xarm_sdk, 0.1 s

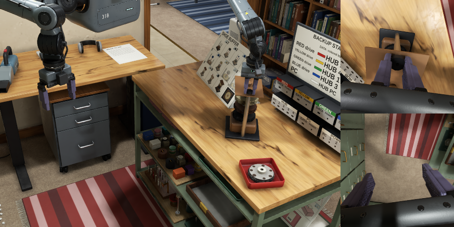R 299 -463 395, 0 0 -100, 0 100 0, 94. L 603 284 258, 0 0 -100, -85 -53 0, 25. Base. Camera 1340 -1090 1099, -55 64 -54, 74 67 3
right.set_servo_cartesian([299.4, -463.0, 394.6, -180.0, 0.0, -180.0])
right.set_gripper_position(850)
left.set_servo_cartesian([602.9, 284.5, 257.6, 179.9, 0.2, -58.3])
left.set_gripper_position(226)
base.move(0.0, 0.0, 0.0)

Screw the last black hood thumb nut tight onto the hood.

right.set_servo_cartesian([299.7, -463.0, 394.2, -180.0, 0.0, -180.0])
left.set_servo_cartesian([604.0, 284.0, 257.7, 180.0, -0.2, -87.3])
left.set_gripper_position(0)
base.move(0.1, 0.1, 0.0)
